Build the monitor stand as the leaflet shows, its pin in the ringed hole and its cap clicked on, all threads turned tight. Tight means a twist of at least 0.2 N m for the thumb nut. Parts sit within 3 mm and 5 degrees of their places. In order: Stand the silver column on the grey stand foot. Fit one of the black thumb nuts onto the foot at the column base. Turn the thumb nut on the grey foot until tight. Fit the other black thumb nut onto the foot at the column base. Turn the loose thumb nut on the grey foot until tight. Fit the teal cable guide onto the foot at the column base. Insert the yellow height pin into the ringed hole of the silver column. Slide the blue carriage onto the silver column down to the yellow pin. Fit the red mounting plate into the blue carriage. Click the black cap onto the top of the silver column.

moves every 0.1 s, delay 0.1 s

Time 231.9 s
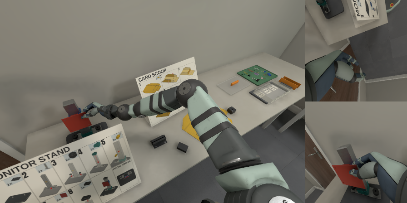C546 R422623343415533460456495590000t512534605i520545605m505544605r492536546e530572324 L345586266450549428489414450017t512481605i513440605m506463562r492466555e427531263 E477546

R501499499t500506498i500497499m500497499
Rt500499500i499500500m499500500
Ri500501500m500501500
Rm500501500
Rt500500499i500501500m500501500
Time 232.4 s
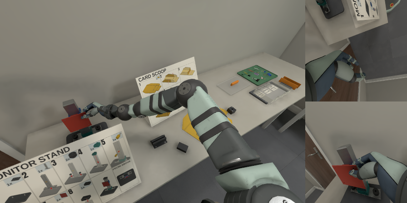C546 R422623343415533460456495590001t512532605i519546605m505545606r492536546e530572324 L345586266450549428489414450017t512481605i513440605m506463562r492466555e427531263 E477546

Rt500499500i500502500m500502500
Rt500495500i500505500m500506500r500500501
Rt500494500i500506500m500506500r500499504
Rt500496500i500504500r500499505
Rr500500505
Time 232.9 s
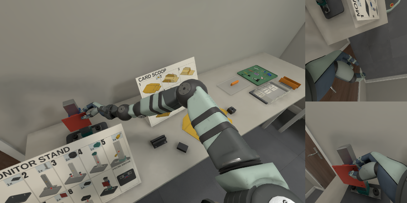C546 R421623343415533460456495590009t512528605i520550605m505550606r492536548e530572325 L345586266450549428489414450017t512481605i513440605m506463562r492466555e427531263 E477546

Rr500499505
hold
R505498501r500499503
R510496503
R515494505
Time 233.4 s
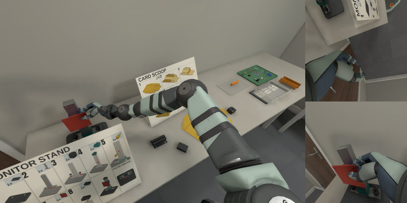C546 R422623344415533460456495590013t512526605i520552605m505552606r492534554e530572325 L345586266450549428489414450017t512481605i513440605m506463562r492466555e427531263 E477546

R517493506
R516493506
R513494505
R509496503
hold
